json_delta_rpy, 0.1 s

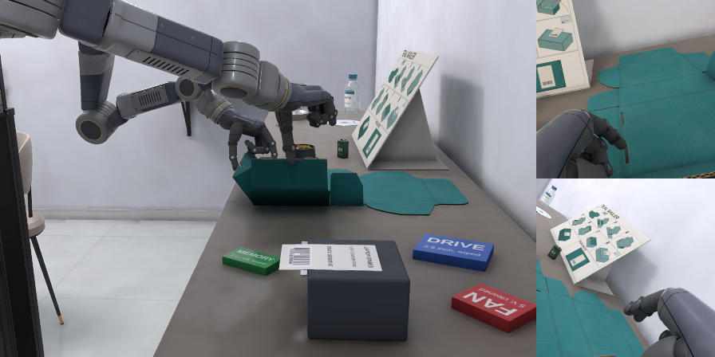R 577 -108 145, 27 38 -89, 54 70 46, 96, tips 15 -12 123, 24 104 125, 6 106 126, -10 40 66, -21 39 60. L 451 152 38, 18 -44 -88, -97 -20 -11, 49, tips 15 -3 125, 15 -90 126, 6 -43 74, -10 -40 66, -22 -39 60. Base. Camera 591 -1119 342, -8 96 -26, 100 8 -1

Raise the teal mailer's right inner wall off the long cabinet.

{"right": {"position": {"x": 5.5, "y": 12.1, "z": -5.5}, "rotation": {"roll": 2.0, "pitch": -0.4, "yaw": -2.9}}}
